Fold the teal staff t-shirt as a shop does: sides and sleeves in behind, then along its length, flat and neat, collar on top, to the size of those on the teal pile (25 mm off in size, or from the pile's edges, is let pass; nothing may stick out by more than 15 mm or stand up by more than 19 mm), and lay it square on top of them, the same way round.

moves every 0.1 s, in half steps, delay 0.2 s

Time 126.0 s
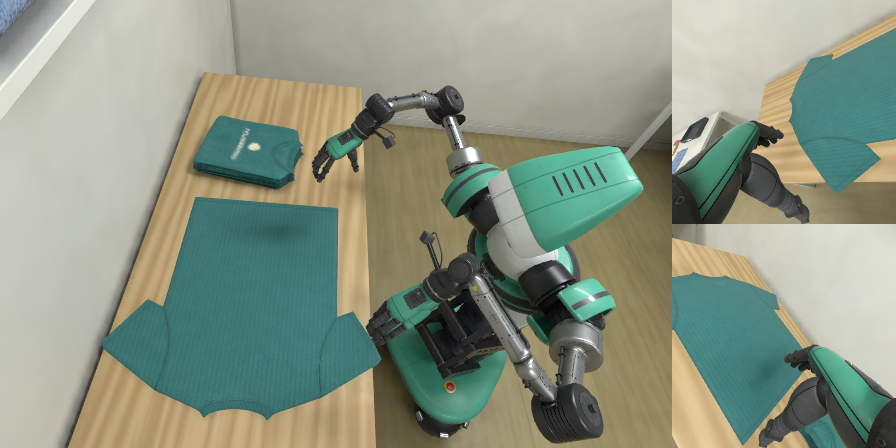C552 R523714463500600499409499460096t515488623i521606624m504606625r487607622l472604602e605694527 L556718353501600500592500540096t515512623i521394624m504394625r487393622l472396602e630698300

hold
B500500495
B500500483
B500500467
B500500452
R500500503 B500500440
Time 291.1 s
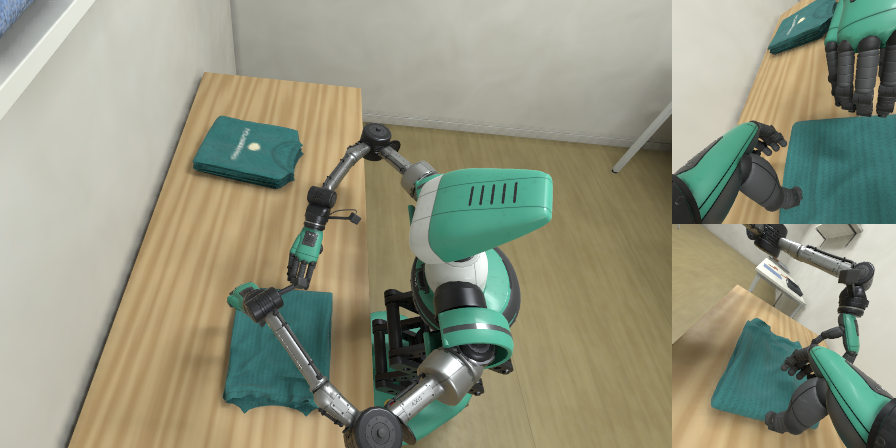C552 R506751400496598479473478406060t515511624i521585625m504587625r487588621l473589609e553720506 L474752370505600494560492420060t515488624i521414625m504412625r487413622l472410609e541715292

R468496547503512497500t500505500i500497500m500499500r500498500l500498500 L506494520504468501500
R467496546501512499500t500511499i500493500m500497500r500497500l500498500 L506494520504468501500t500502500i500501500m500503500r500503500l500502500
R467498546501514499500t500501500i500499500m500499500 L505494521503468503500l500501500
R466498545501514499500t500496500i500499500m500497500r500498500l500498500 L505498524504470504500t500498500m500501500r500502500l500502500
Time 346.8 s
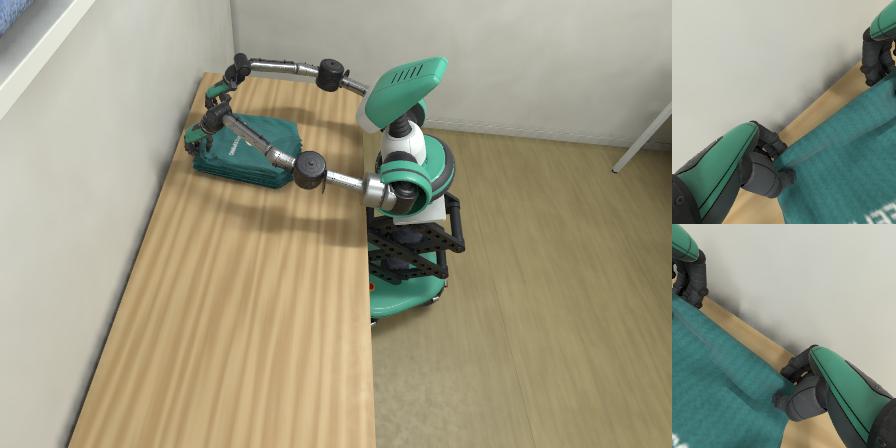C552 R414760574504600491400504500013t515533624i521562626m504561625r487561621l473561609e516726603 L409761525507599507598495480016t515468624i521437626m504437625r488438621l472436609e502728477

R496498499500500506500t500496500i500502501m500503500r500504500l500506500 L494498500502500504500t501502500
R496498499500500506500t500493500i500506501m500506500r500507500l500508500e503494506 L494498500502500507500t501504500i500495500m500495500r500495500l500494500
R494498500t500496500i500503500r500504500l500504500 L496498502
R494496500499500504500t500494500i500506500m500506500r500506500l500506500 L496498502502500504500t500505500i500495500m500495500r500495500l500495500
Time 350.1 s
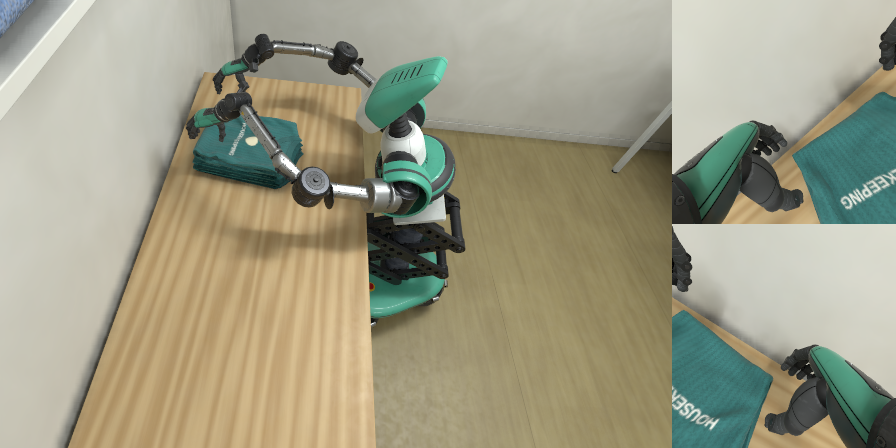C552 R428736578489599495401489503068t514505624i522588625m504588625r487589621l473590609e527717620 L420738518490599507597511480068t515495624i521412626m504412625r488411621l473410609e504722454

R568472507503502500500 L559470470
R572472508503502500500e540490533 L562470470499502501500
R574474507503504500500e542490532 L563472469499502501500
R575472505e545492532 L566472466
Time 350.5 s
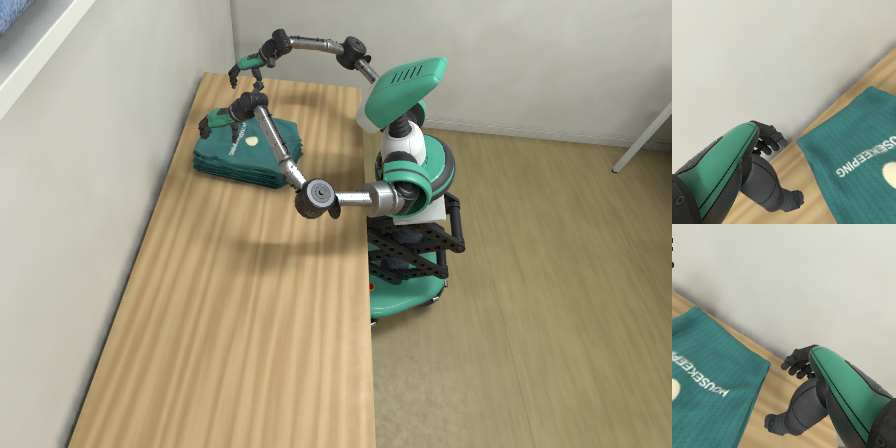C552 R442730580487599497401487505069t514505624i522589625m504589625r487589621l473592608e535716629 L431732511489599506597512480070t515496624i521411626m504411625r488411621l473409609e508721442

R579474504501502499500 L569474469497502500500
R581476505501502499500 L570474467497502500500e529488456
R582478504503504500500 L573474467497502500500
R584480502 L574478466
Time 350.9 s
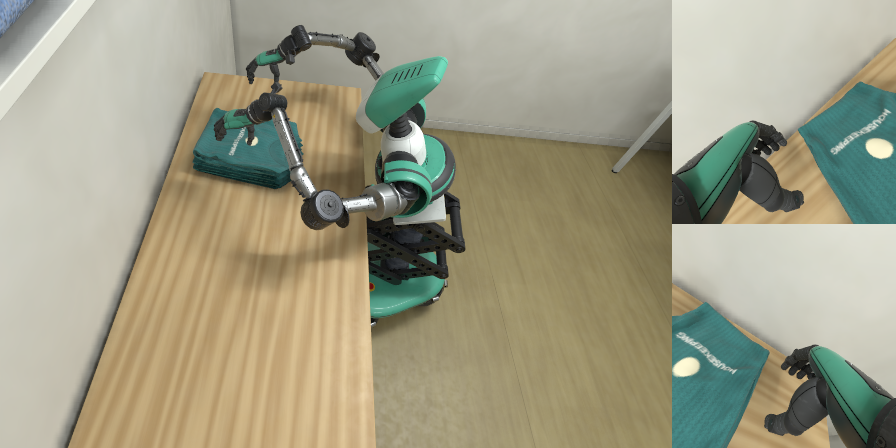C552 R458725582486599499401486507069t514505624i522589625m504589625r487589621l473592608e544715635 L445727505488599505597513478070t515496624i521411626m504411625r488411621l473409609e513720432

R579480501501502499500 L570480470499502501500
R572484503501502499500e539496518 L563482472
R559486502501502499500 L553486476499502499500
R548490502 L542490482499502499500
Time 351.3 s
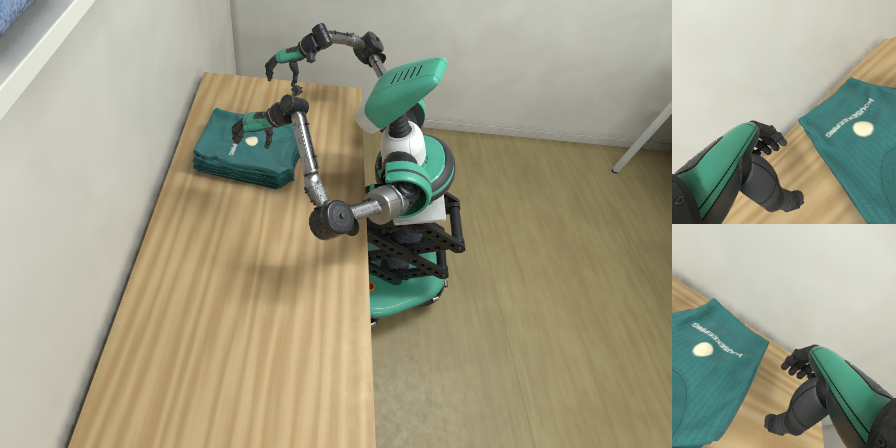C552 R474721583485599501402485509069t514505624i522589625m504589625r487589621l473592608e552716640 L459723498486599504596514477070t515496624i521411626m504410625r488411621l473409609e519719423

R533494501 L528494488
R520496500 L515496493
L508498497
hold
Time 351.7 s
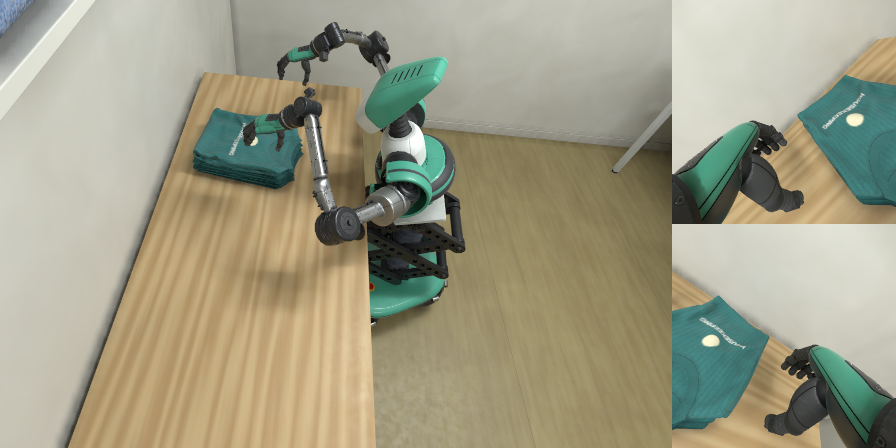C552 R483720583485599501402485510069t514505624i522589625m504589625r487589621l473592608e558715643 L467721495486599503596514476070t515496624i521411626m504410625r488411621l473409609e523719418

hold
hold
R500500503 L499500499500502500500
R502502507500496500500 L497502494500504500500
R502506513500492503500 L493504487500508503500
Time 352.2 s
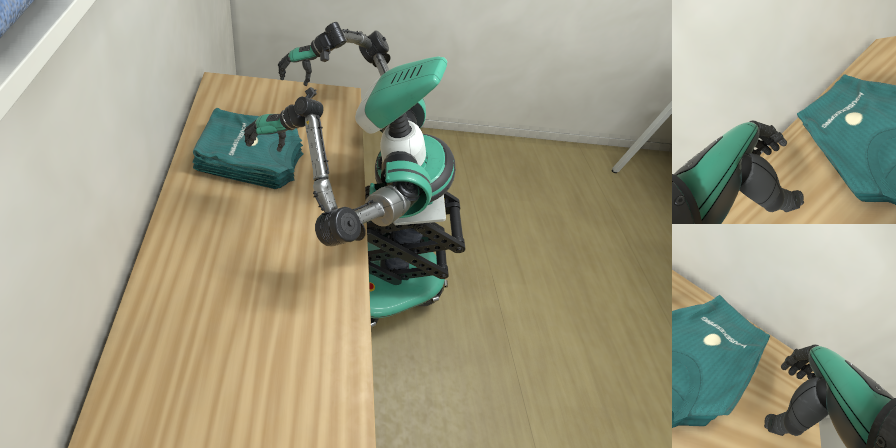C552 R484720583486599501402486510069t514505624i522589625m504589625r487589621l473592608e558715643 L468721495487599503596514476070t515496624i521411626m504410625r488411621l473409609e524719418

R499510518500486503500 L488508483500512503500
R498512526500482503500 L485512478500516503500
R498516531500478503500 L482516475502520504500
R498520534499474504500 L478518471502524504500
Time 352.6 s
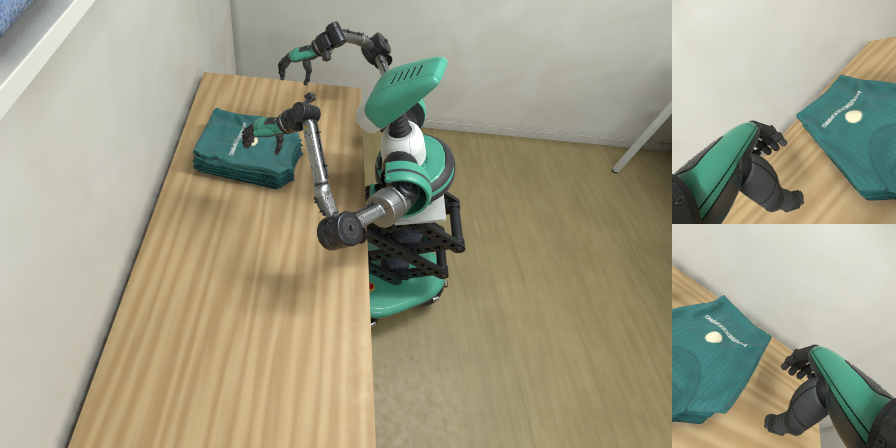C552 R483721586485599500401484503069t514505624i522589625m504589625r487589621l473592608e561718645 L466722492486599504594515470070t515496624i521411626m504410625r488411621l473409609e525721416

R497522535499470504500 L477520469502526504500
R495522537499470504500 L477522469503526503500e526520475
R495524534499470504500 L477524472504526504500
R495524531497472506500 L477524475504526504500
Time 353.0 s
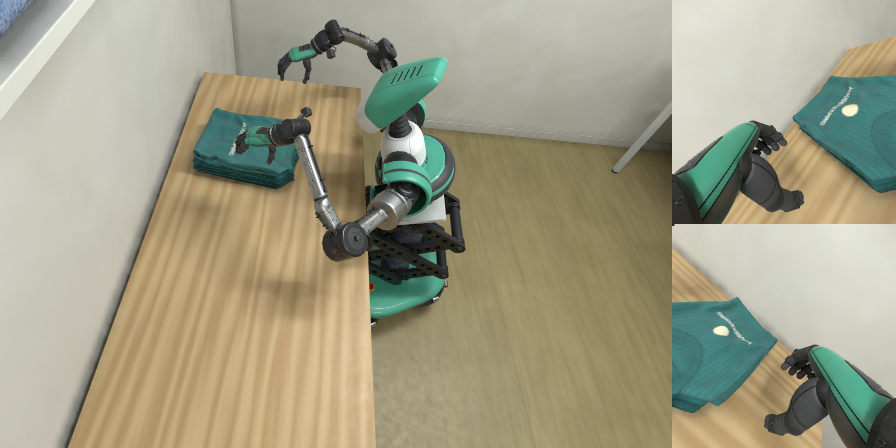C552 R482725593482598497403482483069t514505624i522589625m504589625r487589621l473592608e568724648 L461726486484598508587518454070t515496624i521411626m504410625r488411621l473409609e529726411

R494526530499472504500 L477526478504526504500
R492526528499470504500 L476524479504526504500
R493526524497470506500 L477524484502526504500
R495526523497472506500 L479524488502526504500
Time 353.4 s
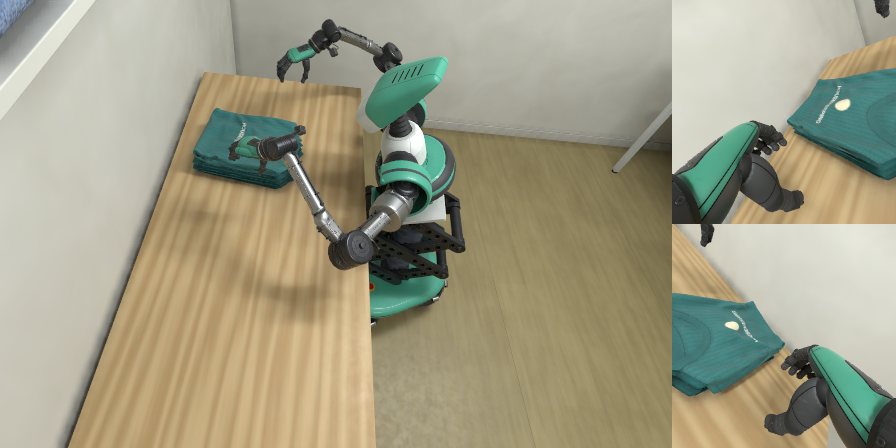C552 R481730599480598492409478464069t514505624i521589625m504589625r487589621l473592608e575729650 L457731482484598514576521439070t515496624i521411626m504410625r488411621l473409609e533730407

R495526520499472504500 L479526491504528504500
R492526517497470503500 L477528492506528503500
R490528516497470503500 L477528495504526501500
R490530516496470504500 L476528496503526503500
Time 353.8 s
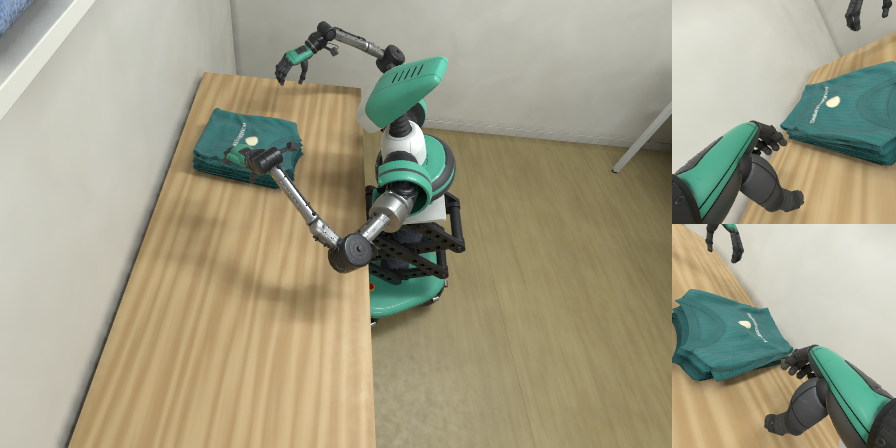C552 R479736603479597487420475446069t514505624i521589625m504589625r487589621l473592608e579732651 L452737479484597519562525426070t515496624i521411626m504410625r488411621l473409609e533734407

R490530516496470504500 L479528496504526504500
R490530516497470503500 L479530496506526503500
R490530513497470503500 L479530496504526501500
R489532512497472503500 L479532496504526501500e476510519
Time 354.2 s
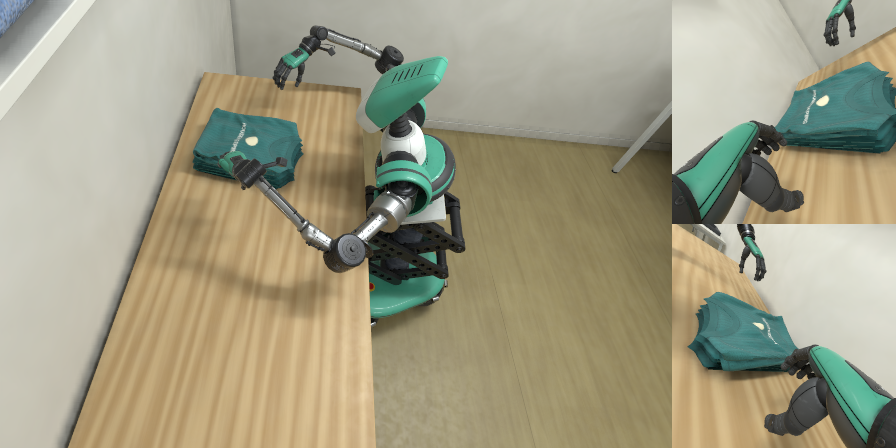C552 R477742606480596479434471430069t514505624i521589625m504589625r487589621l473592608e578733651 L447743478486596525547528416070t515496624i521411626m504410625r488411621l473409609e530737409

R489532512496472502500 L479532496504526501500
R490530510496472502500 L480530498504524501500
R489526506496474502500 L483526498504522501500
R490522504497480503500 L486522497503518503500
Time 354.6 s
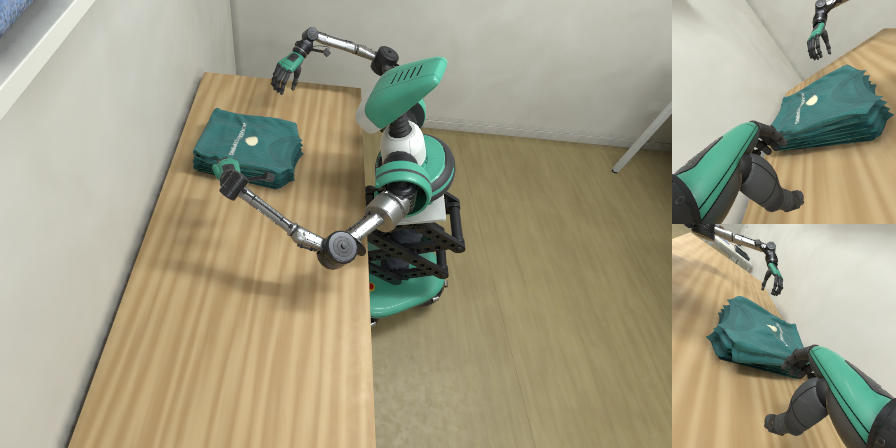C552 R475749608483595473451468419069t514505624i521589625m504589625r487589621l473592608e573734650 L443749478491595530530531410070t515496624i521411626m504410625r488411621l473409609e525740413

R493518502499484501500 L489518497501514501500
R497512500500488500500e486492497 L493512499501510501500
R499506501500494500500 L494508500501506501500
hold
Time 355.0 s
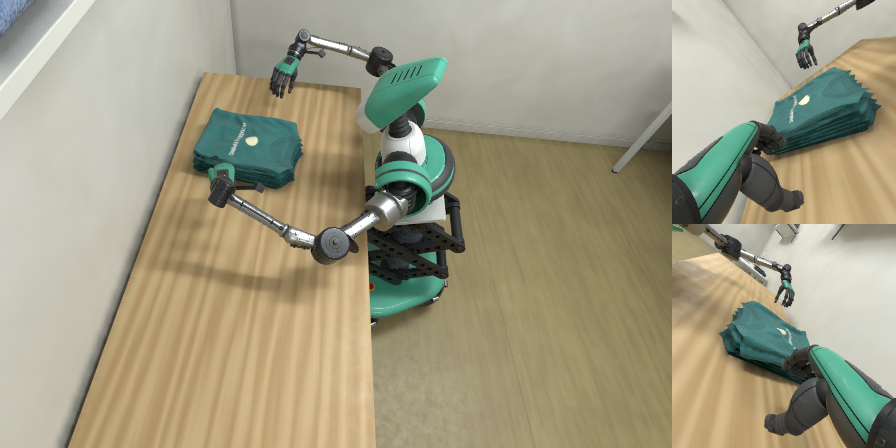C552 R473753609486594469463466413069t514505624i522589625m504589625r487589621l473592608e568734649 L440754478494594533518534408070t515496624i521411626m504410625r488411621l473409609e521742418

R500502500
hold
hold
R503498494501498499500 L507498504499502499500
R505498489503498497500 L514498508497502497500
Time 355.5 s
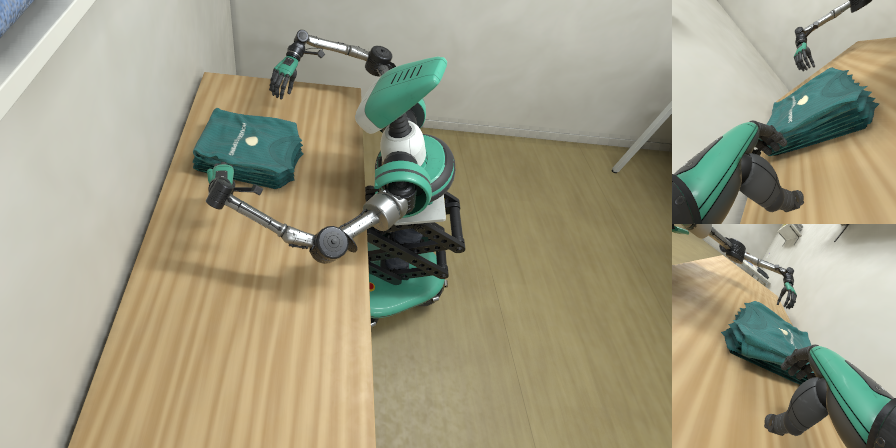C552 R473754609487594469465466413069t514505624i521589625m504589625r487589621l473592608e566733649 L440755478494594534517534408070t515496624i521411626m504410625r488411621l473409609e520743419

R511496477504498496500 L526498516493504496500
R515496467506498494500 L537500522491506495500
R519496457508496491500 L547498532489508495500
R520496450511496491500 L553498537487508493500e510490490
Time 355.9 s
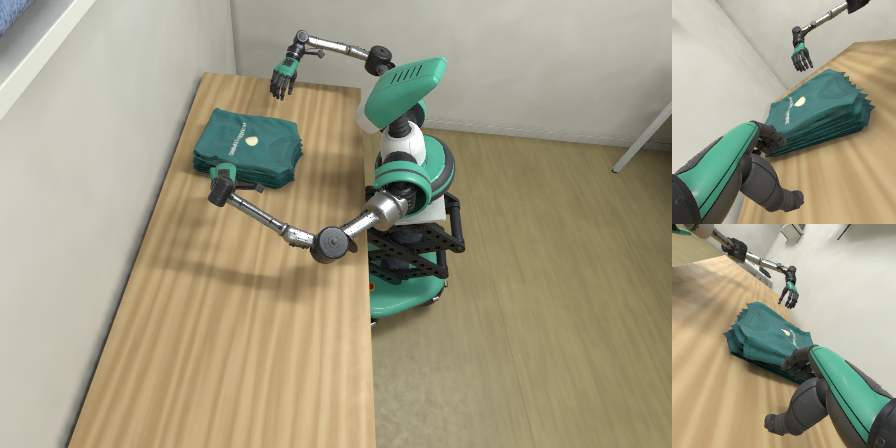C552 R474754607489595470465468412069t514505624i521589625m504589625r487589621l473592608e566733649 L442755479496595531516532406070t515496624i521411626m504410625r488411621l473409609e520742418

R520496447511496491500 L556498540487508493500
R519498449510496490500 L555500538489508492500
R516498452507496493500 L549502539491506495500
R512498453506498494500 L542502537493504496500
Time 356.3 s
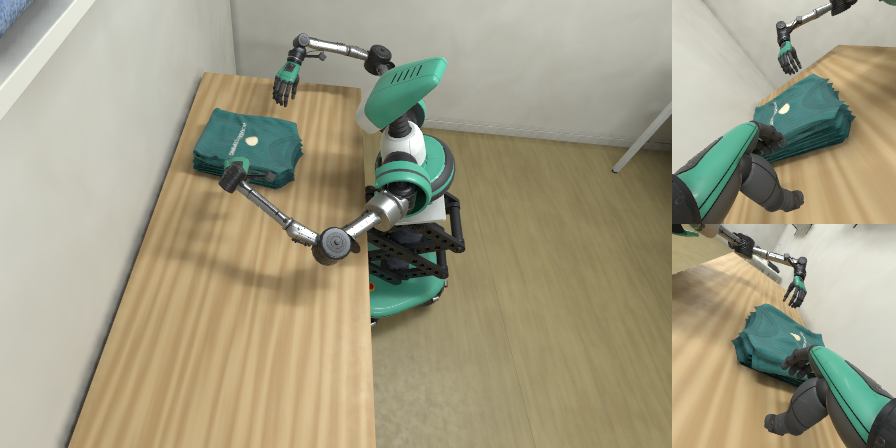C552 R478753597495597477466477409069t514505624i521589625m504589625r487589621l473592608e565732648 L453755486502597523512523403070t515496624i521411626m504410625r488411621l473409609e522741416

R508500457 L538502536
R503502459 L533504535
R501508459 L528512535
R499516463 L523516533
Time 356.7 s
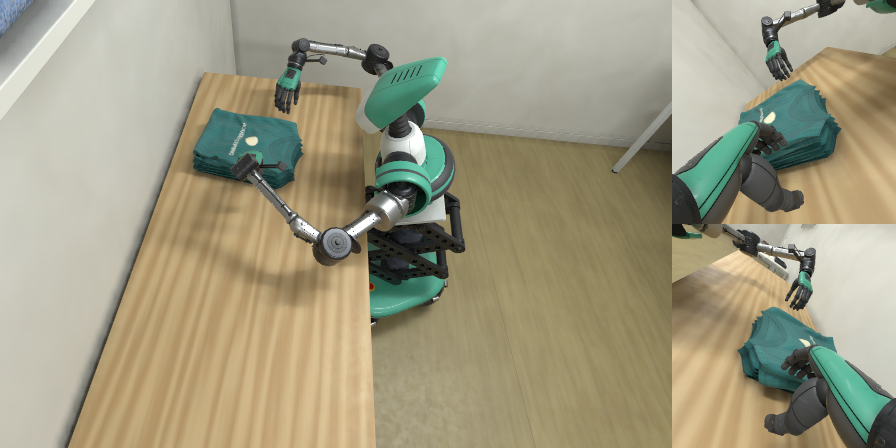C552 R481753588500598481466482408069t514505624i521589625m504589625r487589621l473592608e562731648 L462755494505598518509517402070t515496624i521411626m504410625r488411621l473409609e522741416

R499520469 L518520528
R500522477 L513520521
R501520487 L507520510
R501518496 L503518503e504500496
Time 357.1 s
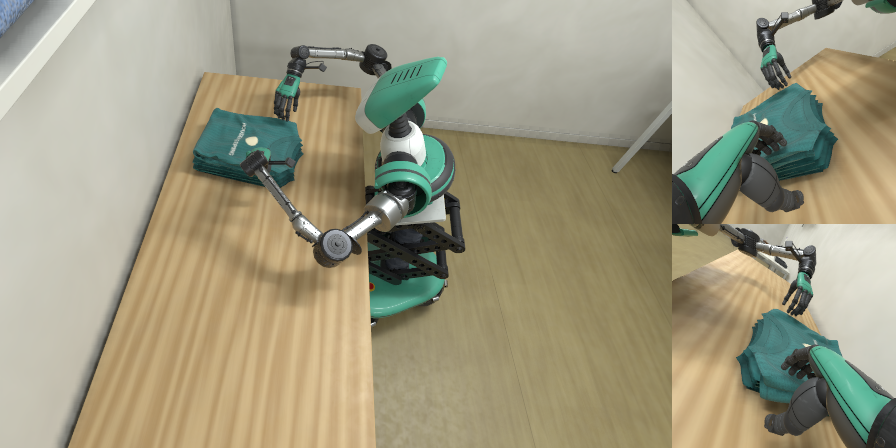C552 R481756580500598481466482408069t514505624i521589625m504589625r487589621l473592608e560731647 L467758501505598518509517402070t515496624i521411626m504410625r488411621l473409609e523742416

R501518501 L501518499
R501518501 L500516500
R500516500 L500516500
R500514500 L500514500
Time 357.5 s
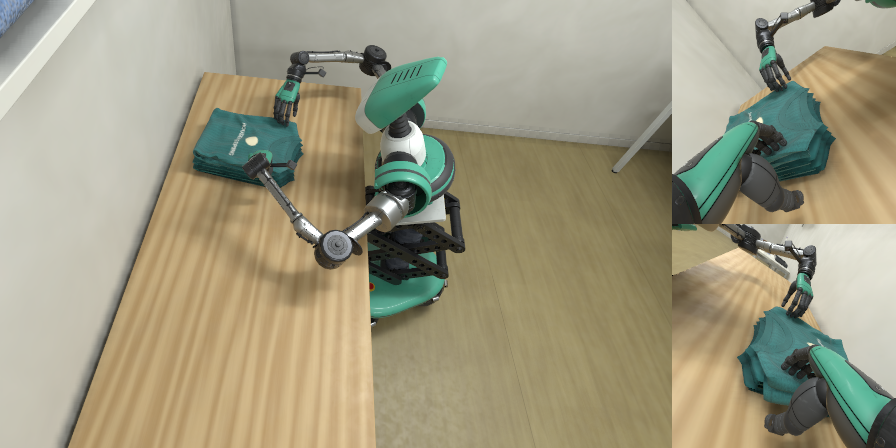C552 R481760579500598481466482408069t514505624i522589625m504589625r487589621l473592608e560732647 L468762502506598518509517402070t515496624i521411626m504410625r488411621l473409609e523743415

R500512500 L501512499
R500510500 L500510500
R501508499m501501500 L500508500
R500508500e499492499 L500506500
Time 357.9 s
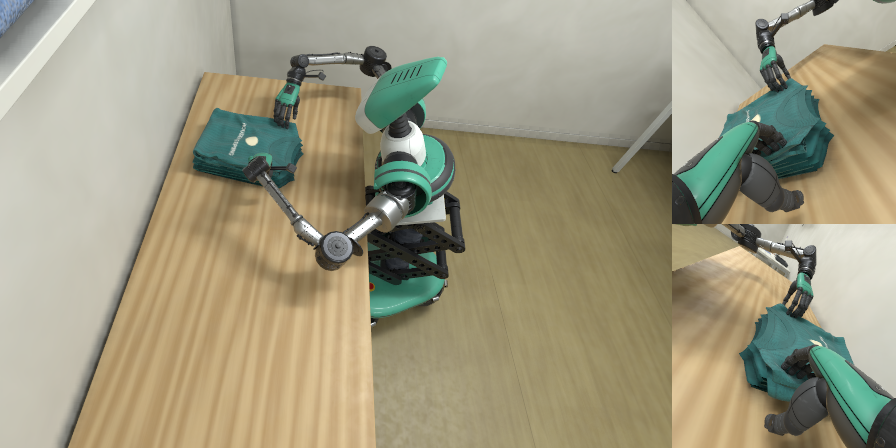C552 R481763579500598481466482408069t514505624i522589625m504589625r487589621l473592608e561733647 L468765502505598518509518402070t515496624i521411626m504410625r488411621l473409609e524744415

R500506500501498499500e500496500
Ri499500500e500496500 L500504500i499500499
Rm500501501 Lm501501500
hold
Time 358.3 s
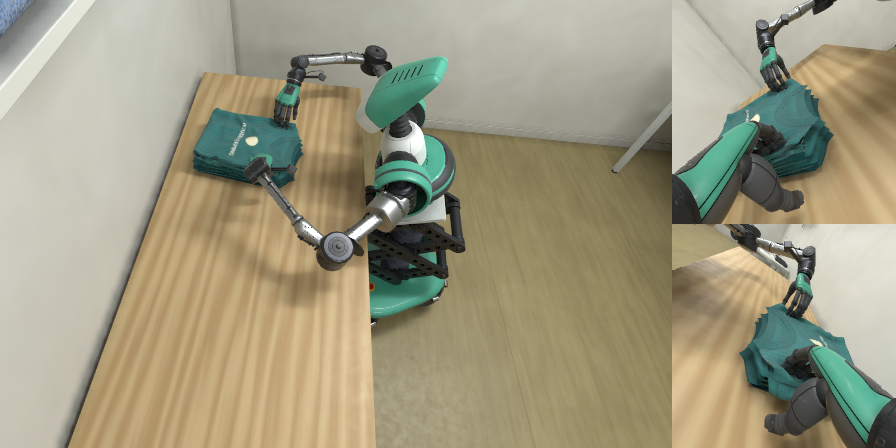C552 R481764579499598481466482408069t514505624i522589625m504589625r487589621l473592608e561732647 L468766502505598519509518402070t515496624i521411626m504410625r488410621l473409609e524744415

Lr500499500
Rm500501501
Lm500501501
Li500500501
R500506497
L500504497
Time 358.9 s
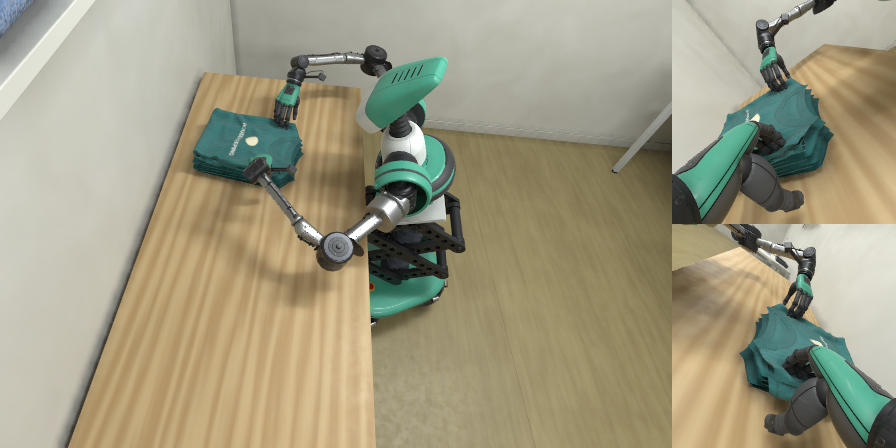C552 R481764579500598480466481408069t514505624i521589625m504589625r487589621l473592608e561732647 L468766502505598519509518402070t515496624i521411625m504410625r488410621l473409609e524744415

R500506494 L500504494i501501500r499501501
R501506493i500501500m501501501 L500504494
R500506492 L500504494
R500506492m501502501 L500504492r500501500
R500506492
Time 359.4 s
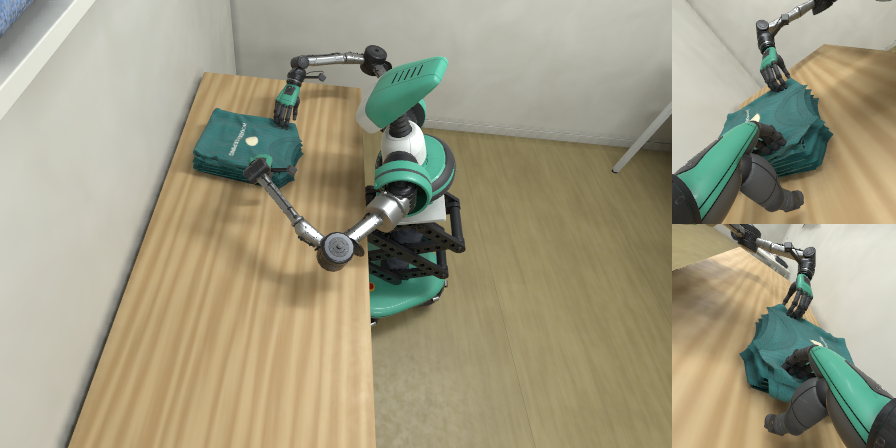C552 R481764578499598480466481408069t514505624i521589625m504588625r487589621l473592608e561732647 L468766501505598519509518402071t515496624i521410625m504410626r487410622l473409609e524744414

R501506493m500503501 L500504494
Lm500503500
Rm500504501
Lm500504500
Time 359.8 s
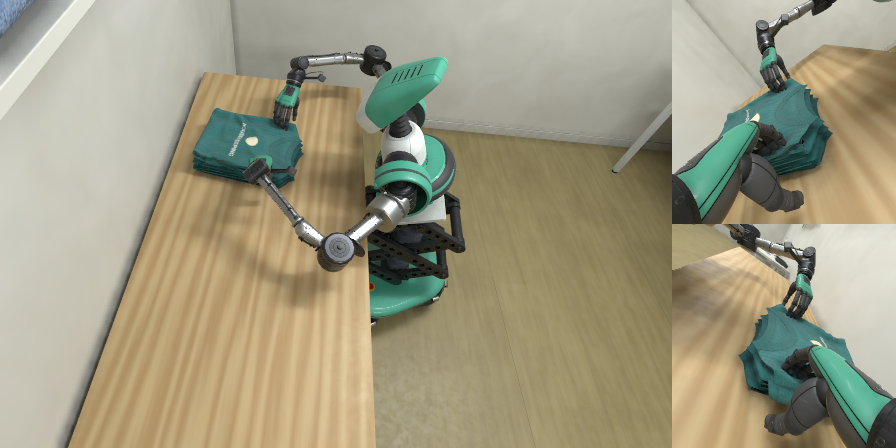C552 R481764577499598480466481408069t514505624i521590625m504588625r487589621l473592608e560732647 L468766501505598519509518402071t515496624i521410625m504409626r487410622l473409609e525744414

Lr500502499
Rm500504501
Rm500505501 Li499502500
R500502497 Lm500504499
R500496497
R500486497i500499500 Lr501500500
R500480500 Lm500503500
R500474503 Li501501500
R500476503m500498499 Lr500500501
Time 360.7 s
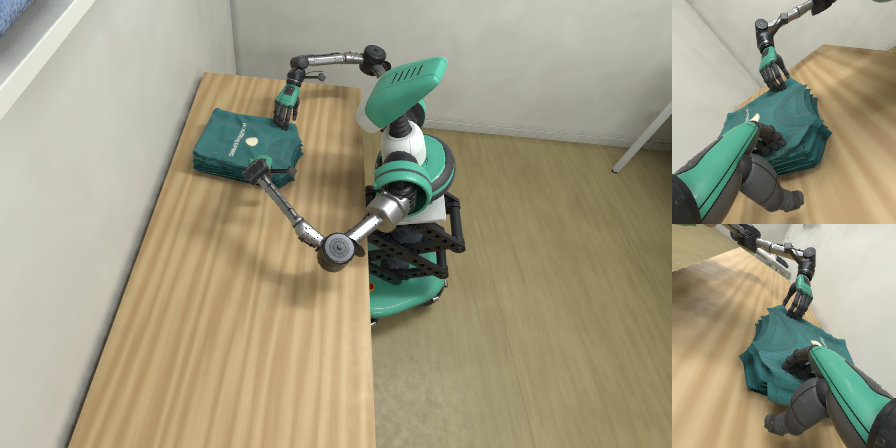C552 R481763577500598481466482408071t514505624i521590625m504591626r487590621l473592608e560732647 L468766500505598519509518402070t515496624i520411625m504411625r487411621l473409609e525744414

R500480503m500497499 Li501500500m500503501
R502486504
R502488507 L500504497
R500492508m500499500 L498504496
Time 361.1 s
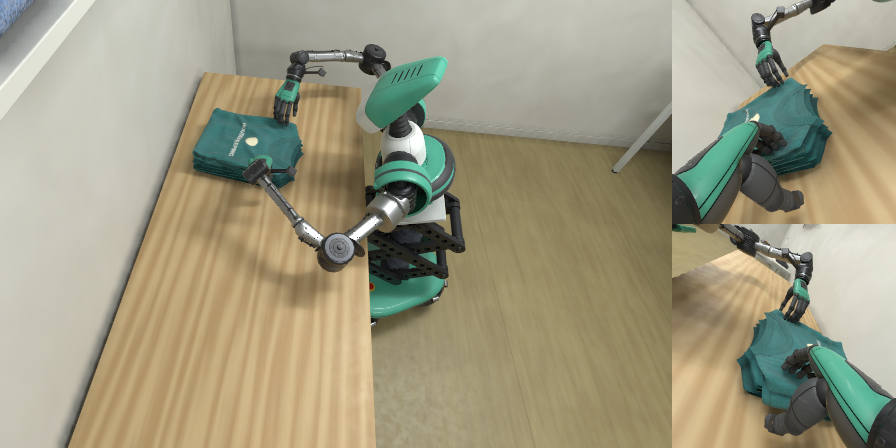C552 R481758577500598481467482407070t514505624i521589625m504591625r487589621l473592608e559731647 L468766500505598519509518402070t515496624i521412625m504411625r488410622l473409609e525744414

R500494508 L500504494
R502496510 L498504493r499500500
R502494513 L500504492
R503496514 L500504492i499499500
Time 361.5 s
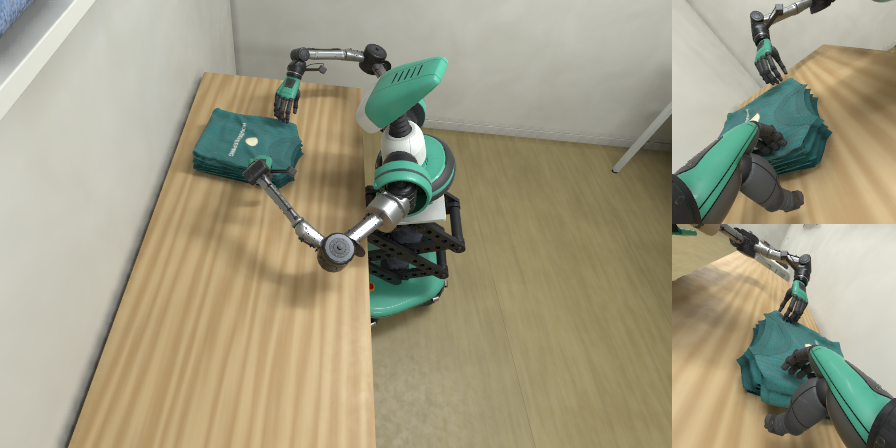C552 R481756579500598481467482407070t514505624i521589625m504590625r487589621l473592608e560731647 L468766500505598519509518402070t515496624i521411625m504411625r488410622l473409609e525744414

R503498514 L500504492
R503500511 L497504492
R502498507 L498504493
R502500504
